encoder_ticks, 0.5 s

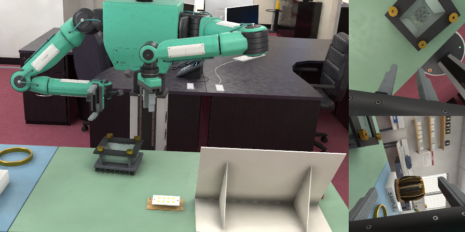R joints 14 48 -97 138 -81 -95 1, 319 -167 180, 100 0 0, 0 0 100, 110. L joints 95 35 -101 124 -91 81 -145, 440 97 238, -1 0 -100, -81 -59 1, 36. Torso joints 780. Base. Camera 2004 375 805, -93 -11 -35, -13 99 4
2207,2598,942,3622,1121,972,2057,110,3134,2444,894,3454,1017,2965,393,36,780,0,0,2048

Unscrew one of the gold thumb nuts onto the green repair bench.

2206,2598,942,3622,1120,971,2056,110,3056,2354,845,3401,918,2913,188,36,780,0,0,2048
